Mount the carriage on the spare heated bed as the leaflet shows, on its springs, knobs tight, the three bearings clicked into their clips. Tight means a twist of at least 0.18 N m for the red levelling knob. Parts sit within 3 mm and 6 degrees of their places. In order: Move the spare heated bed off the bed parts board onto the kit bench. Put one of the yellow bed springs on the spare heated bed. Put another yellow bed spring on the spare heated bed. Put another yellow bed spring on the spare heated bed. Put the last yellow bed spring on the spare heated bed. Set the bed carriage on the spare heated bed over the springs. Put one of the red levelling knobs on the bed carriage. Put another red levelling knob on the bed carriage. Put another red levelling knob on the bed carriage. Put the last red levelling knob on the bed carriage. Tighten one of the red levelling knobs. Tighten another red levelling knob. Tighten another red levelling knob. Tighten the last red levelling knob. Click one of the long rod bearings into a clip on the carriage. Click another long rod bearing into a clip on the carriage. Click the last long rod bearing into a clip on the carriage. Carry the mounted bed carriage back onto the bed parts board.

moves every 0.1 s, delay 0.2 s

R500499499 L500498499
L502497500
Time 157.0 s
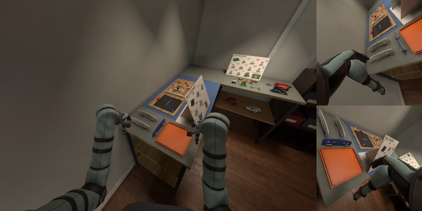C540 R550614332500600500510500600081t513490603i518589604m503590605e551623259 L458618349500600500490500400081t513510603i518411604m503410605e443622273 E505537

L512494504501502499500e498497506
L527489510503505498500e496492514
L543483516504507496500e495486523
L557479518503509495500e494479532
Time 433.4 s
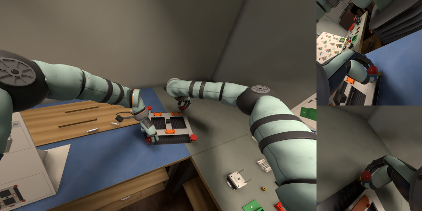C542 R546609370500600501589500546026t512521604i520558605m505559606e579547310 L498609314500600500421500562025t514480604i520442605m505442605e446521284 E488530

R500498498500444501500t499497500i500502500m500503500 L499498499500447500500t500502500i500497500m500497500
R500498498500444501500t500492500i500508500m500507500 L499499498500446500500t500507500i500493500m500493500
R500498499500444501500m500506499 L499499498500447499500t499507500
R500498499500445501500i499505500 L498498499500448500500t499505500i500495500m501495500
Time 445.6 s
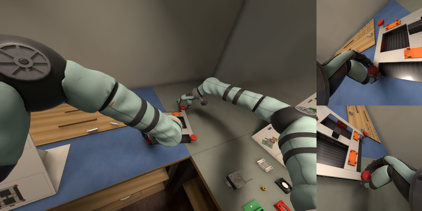C542 R547609370499600500411499546027t513519605i520559606m506560606e605555298 L498609315499600500574500433027t513481605i520441605m506441605e462517281 E488530

R499488498t501517495m500492497 L499490498t501482496i499506499m499506498
R499487498t502518495i499490498m500491497 L499489498t501482495i499508498m499507497
R499487498 L499489498t502487496i499508498m500507498
R499490499 L499492499t501494498i500505499m500505499
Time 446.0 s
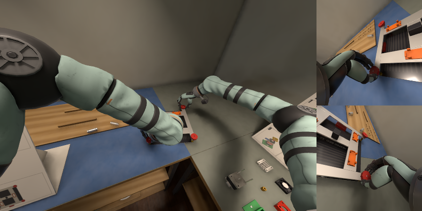C542 R547606370500600500411500546024t513522604i521558605m505558605e605554298 L498606314500600500574500433016t513473603i519444605m505444604e461515280 E488530

R500493499t501517495i498490497 L499495500m500504500
R500495499t501516495i498491497 Lt499512504i501495502m501495503
Rt501515496m500492498
L499498498
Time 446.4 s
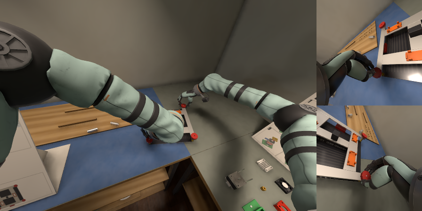C542 R547604370500600500411500546024t513522604i521557606m505558605e605553298 L498604315500600500574500433000t514464600i519451603m505451603e461513279 E488530

Rm500492497 Lm500498500
hold
Lt500503500i500498500m500498500
R499498498 Lt500508500i500492500m500492500
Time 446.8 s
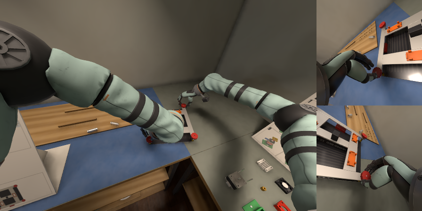C542 R547604370500600500411500546024t513521604i521557605m505558606e605553298 L498604315500600500574500433018t513476604i520445605m506445605e461513279 E488530

R499500499 L499498499t500511500i500489500m500489500
R498502499 L499497499
R498503499 L499496498
R498504498
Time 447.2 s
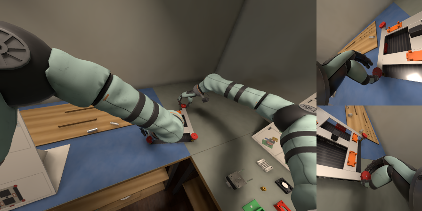C542 R547605370500600500411500546024t513521604i521557605m505558605e605553298 L498604315500600500574500433035t513484604i520437605m506436605e461513279 E488530

R498504498
R498502498
R498501498
R498500498
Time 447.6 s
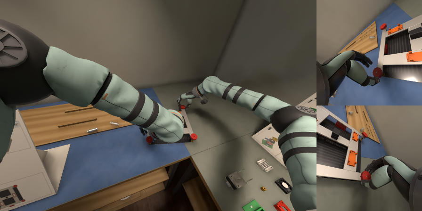C542 R546608370500600500411500546024t512521604i521557605m505558605e604555298 L498603314500600500574500433041t513487604i520434605m506433605e461513279 E488530

R498499498
hold
hold
hold
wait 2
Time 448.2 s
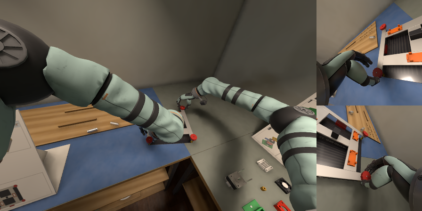C542 R546609370500600500411499546024t512521605i521557605m505558605e604556298 L498603314500600500574500433041t513487604i520434605m506433605e461513279 E488530

L499498498
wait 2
L499504498
L499509498
L499511498
L499511498
L500506499
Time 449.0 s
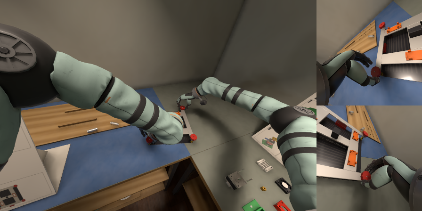C542 R546609370500600500411499546024t512521605i521557605m505558605e604556298 L498606314499600500574500433041t513487604i520434605m506433605e461514279 E488530

hold
L499499498
hold
Lt500497500i500503500m500503500
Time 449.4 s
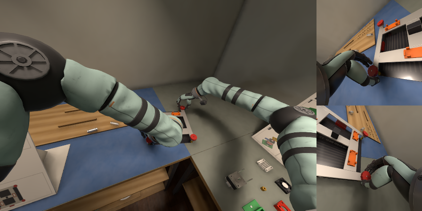C542 R546609370500600500411499546024t512521605i521557605m505558605e604556298 L498609314499600500574500433041t513487604i520434605m506433605e462516280 E488530

Lt500495500i500508500m500508500
L500499499i500505500m500510500
Lt500496500i500505500m500505500
Lt500496500i500505500m500504500
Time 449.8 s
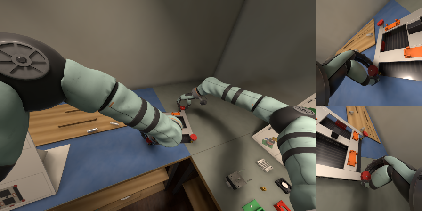C542 R546609370500600500411499546024t512521605i521557605m505558605e604556298 L498609314500600500574500433033t513484604i520438605m506438605e462516280 E488530

Lm500499500
Lt499497500i500501500
L499499498i500502499m500502499
R500498498 L498499499500501499500t500492498i499506498m500506498
R501498497500502499500t503516495i498492498m500493498 L497499500500502499500t501492498
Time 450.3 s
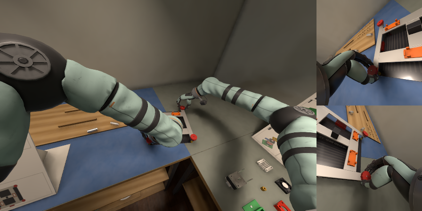C542 R546609370500600500411499546024t512521605i521557605m505558605e604556298 L498609314500600500574500433028t513481604i520441606m506440605e462516280 E488530

R503497496500503499500 L497498501501503500500t501490498i499506499m500505499
R504498495500504500500 L496498502501504500500t501488497i499506499
R504498495500505500500 L495498503500504500500t501487497i499506499m499505499
R505497494500505500500t502517495i498491498m500492497 L494498504500505500500t501487497i499507498m499506498
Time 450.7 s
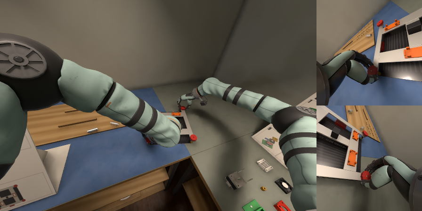C542 R547609369500600500413500549024t512521604i520557605m505558606e605555298 L497609315500600500571500430025t513481604i520443605m506443605e461516281 E488530

R505497493500506500500 L494498505500507500500t501487497
R506498492500508500500 L493498506500507500500t502486497i499508498
R507498491500508500500 L492498506500508500500t502484496i499508498m500507498
R508498490500509500500 L493498507500509500500t502483495i499509498
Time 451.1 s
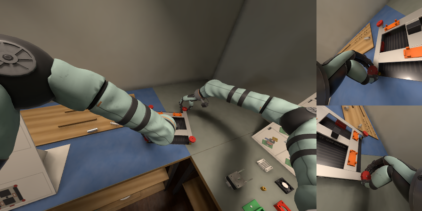C542 R549609367500600500418500557024t512521604i520558606m505558605e608553295 L495609317500600500565500424024t513480604i520443605m505443605e457517281 E488530

R508498489500510500500 L493498508501509500500
R508498488500510500500 L492498509501510500500t502483495
R508498487500511500500 L493499510500511500500
R508498486500511500500 L493498511500511500500
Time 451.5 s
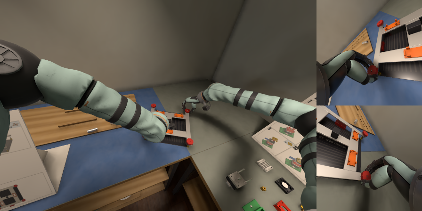C542 R553609363500600501426499568024t512522604i520558606m505558605e613550291 L492609321500600500554500416024t513480604i520443605m505443605e451518283 E488530

R509498485500512500500 L493498512500511500500t502485496
R509498484499512500500 L494499512500512500500
R509498482499513499500 L495498513501513499500t502486497i498508498
R508498481500513499500 L497498513501513499500t501486497m500506498
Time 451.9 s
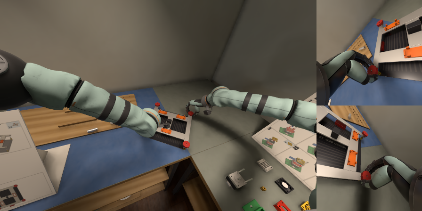C542 R557609357499600501439499580024t512522604i520558606m505558605e618546286 L490609327499600500538500408024t513480604i521443605m505443605e443520284 E488530

R508498481500513500500 L498499513500513500500t501487497
R508498480500514500500 L499498514500513500500i499507498
R507498480500514500500 L500498514500514500500m500505498
R506498479499514500500 L501499514500514499500
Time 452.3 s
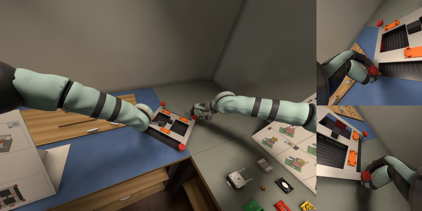C542 R561609350500600501456499590024t512522604i520558606m505558605e622543280 L489609333500600500519500402024t513480604i520443605m505444605e436524285 E488530

R505498479499514500500 L501498514501513499500
R503498480500514500500 L501498514501513500500
R502498481500514500500 L502498515500513500500
R500498482499513500500 L502498516500513499500
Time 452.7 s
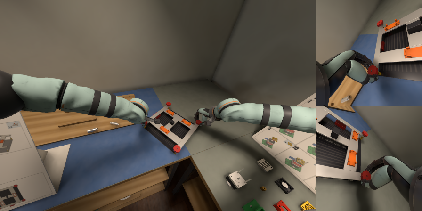C542 R564609341500600501477499597024t512522604i520558606m505558605e625541275 L490609340500600500498500400024t513480604i520443605m505444605e432528285 E488530

R498498483499513500500 L501498516501513499500
R496498485500513499500 L501498516501513499500
R494498486500512499500 L500498516500512500500
R493498487500511500500 L500498516500511500500
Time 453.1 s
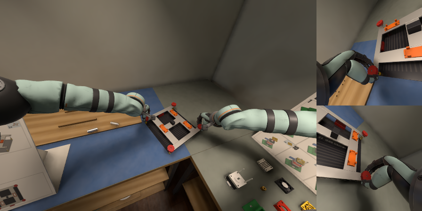C542 R563609334499600501497499600024t512522604i520558606m506558605e626540274 L491609348500600500478500403024t513480604i520443605m505444605e430532286 E488530

R492498488499511500500e493503512 L500498516501511499500t501485496
R492498489499511500500e490504514 L500498515501511499500
R491498490500510500500e490506514 L501498513500510500500
R491498491500509500500 L501498512500508500500
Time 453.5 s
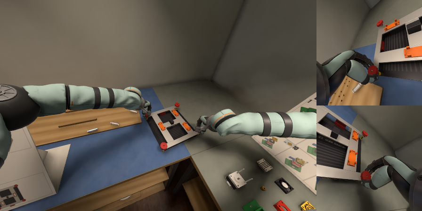C542 R560609329500600500514500599024t512522604i520558606m506558605e624542277 L491609355500600500461500408024t513480604i520443605m505444605e430538287 E488530

R492498492500508500500 L501498511501508499500t501484496i499508498m500506498
R493498492500507500500 L502498509501508500500
R494498492500507499500 L502498508500506500500
R495498493500506499500 L502498506500505499500
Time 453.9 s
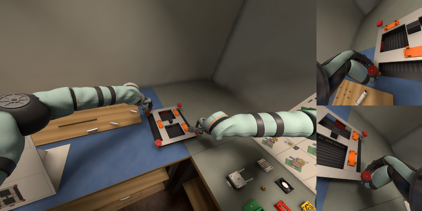C542 R557609325499600501527500596024t512522604i520558606m506558605e621543282 L492609361500600500448500414024t513480604i520443605m505443605e432543288 E488530

R495498494500505500500 L502498505501505499500
R496498495500504500500 L502498503501504500500
R497498496499503500500 L501498502500503500500
R498498497499502500500 L501498501500502500500t501486496i498508498
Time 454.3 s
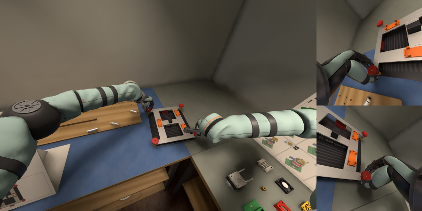C542 R555609323500600501535499594024t512522604i520558606m506558605e618545286 L494609364500600500441500419024t513480604i521443605m505443605e435548288 E488530

R499498497500502500500
hold
hold
R499497499 Lt501484496
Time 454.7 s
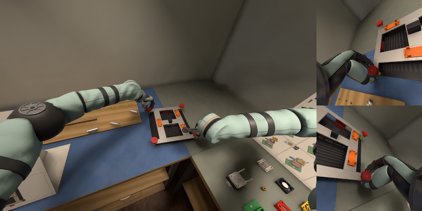C542 R555609322500600500538500592024t512522604i520558606m506558605e617545287 L494609365500600500439500420024t513480604i520443605m505443605e437550288 E488530

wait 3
R500498499t503514496i499492498m500493498 Lt501486496i499507498m500505498
Rt501506499i500497499m500497499 Lt501494499i499503499m500502499
Rt500499500i500501500m500501500 Lt500501500i500499500m500499500
R499498498 Li500499500m500499500
Rt500499500i499502500m500502500 Lt500502500i500498500m500498500
Rt500498500i499502500m500502500 Lt500502500i500498500m500498500
Rt500495500i500505500m500504500 Lt500504500i500495500m500495500
Rt500493500i500507500m500507500 Lt500506500i500494500m500494500
Ri500505500m500505500 Lt500504500
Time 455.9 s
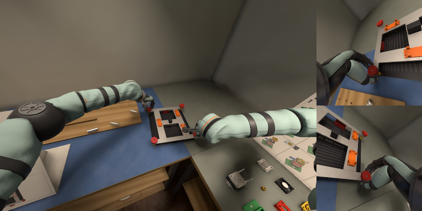C542 R554609322500600500538500592029t512519604i520560606m506561606e617545287 L494609365500600500440500420029t513483604i520441605m506441605e437550289 E488530

Lm500497500
Rt501499500
Rm500499500
Ri501500500
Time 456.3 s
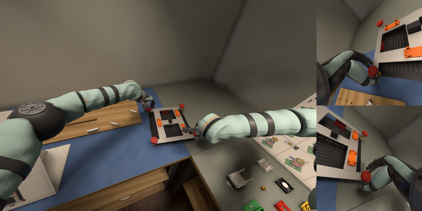C542 R554609322500600500538500592041t513513604i519566606m506566606e617545287 L494609365500600500440500420040t513487604i520435605m506435605e437550289 E488530

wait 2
R499493499 L499492498
R499486499 L499484498
R498480505500494500500 L501478489500495500500
R497477514500487500500 L504476477500487500500
R496483520500480500500 L506482463500479500500
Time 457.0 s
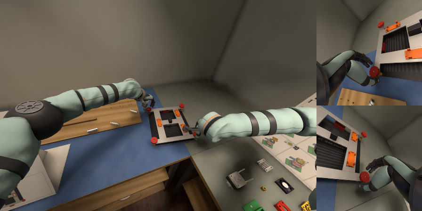C542 R554606322500600500538500592041t513513604i520566606m506566606e617543287 L494606365500600500440500420040t513487604i520435605m506435605e436548288 E488530

R495492523500473500500 L508493452500472500500
R496497523501469500500 L509499447499469500500e515456491
R496499523501469500500 L509499447499468500500e524462492
R495499524500469501500 L508499447499467500500e531468491
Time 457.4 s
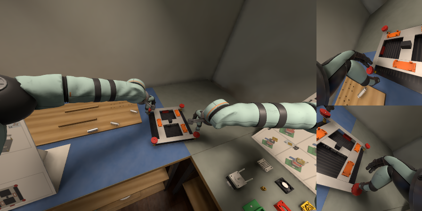C542 R553600331500600499510501600041t513513604i520566606m506566606e620541283 L497600350500600501466501406040t513487604i520435605m506435605e433530286 E488530

R494499525500468501500 L508499447499468501500
R494499527501468501500 L508499450499470501500
R494497527501469501500 L507498454500472501500
R494498526501469501500 L505503466499479501500
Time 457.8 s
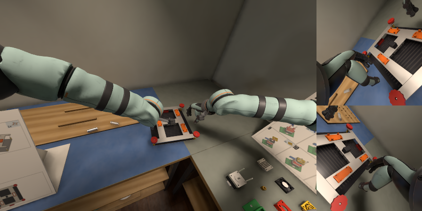C542 R551600342501600499463501593041t513513604i520566606m506566606e621541281 L501599327501600500514500401040t513487604i520435605m506434605e445514281 E488530

R494498526501469500500 L502506481499489501500
R494499527500469500500 L500505491499495501500
R494499527500468500500
R494498527501469500500
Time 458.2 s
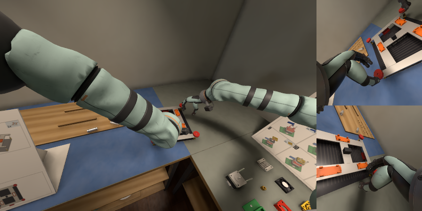C542 R549599354500600500424500565041t513513604i520566606m506566606e617546287 L503601314501600501543500410040t513487604i520435605m506434605e458508277 E488530

R494498526501469500500
R494498524501471500500
R495498521501474500500
R496501514501481499500
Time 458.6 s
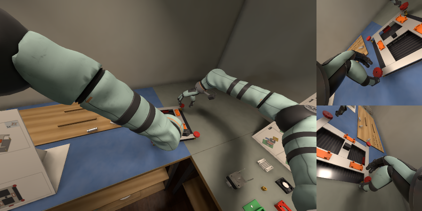C543 R547599366500600499403500523041t513513604i520566606m506566606e603554299 L503602312500600500544500410040t513487604i520435605m506434605e460508276 E488530

R497506507501490499500
R499505502501496499500
hold
hold
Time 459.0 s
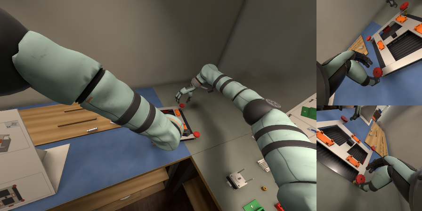C543 R545601373499600500400499494041t513513604i520566606m506566606e587557307 L503602312500600500544500410040t513487604i520435605m506434605e460508276 E488530

R500498498
L499499499
hold
hold
R499498497 L500499499
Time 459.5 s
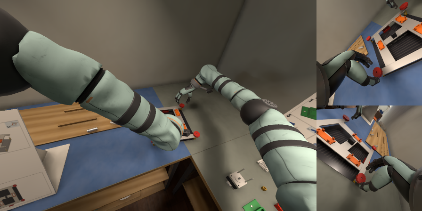C543 R545602374500600500400500493041t513513604i520566606m506566606e586557308 L503602312500600500544500410040t513487604i520435605m506434605e460508276 E488530

hold
hold
R499503497 L500504499
R500509497 L500510499
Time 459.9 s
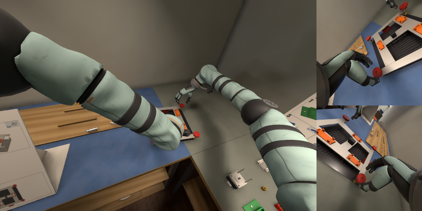C543 R545602374500600500400500493041t513513604i520566606m506566606e586557307 L504602312500600500544500410040t513487604i520435605m506434605e460508276 E488530

R501511497 L500512499
R500510498 L500511499
R499505498 L500506499
hold
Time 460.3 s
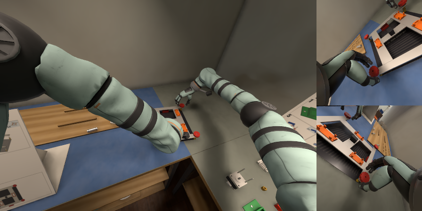C543 R546606373500600500400500493041t513513604i520566606m506566606e587559307 L504606313500600500544500410040t513487604i520435605m506434605e462511278 E488530

hold
hold
hold
hold
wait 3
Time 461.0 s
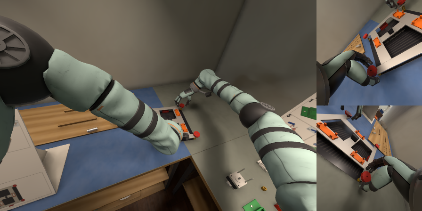C543 R546607373500600500400500493041t513513604i520566606m506566606e587560307 L504608313500600500544500410040t513487604i520435605m506434605e462512278 E488530

hold
L498498499500508500500
L498498499500516500500
L498498498500519500500
L498498498500518500500
L499499498500510499500
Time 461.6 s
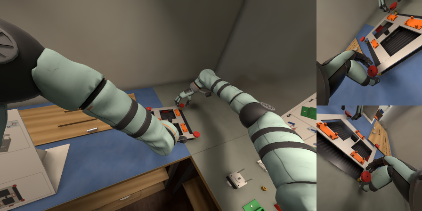C543 R546607373500600500400500493041t513513604i520566606m506566606e586560307 L503607313499600500530500404040t513487604i520435605m506434605e458512279 E488530

L500499499500503499500
hold
hold
hold
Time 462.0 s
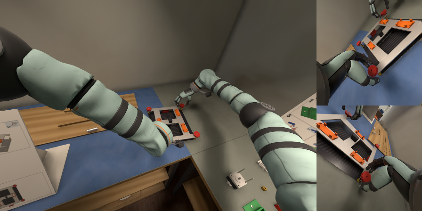C543 R546607373500600500400500493041t513513604i520566606m506566606e587560307 L504607313500600500517500401040t513487604i520435605m506434605e453513280 E488530

Le510492495
Le520486490
Le522485488
hold
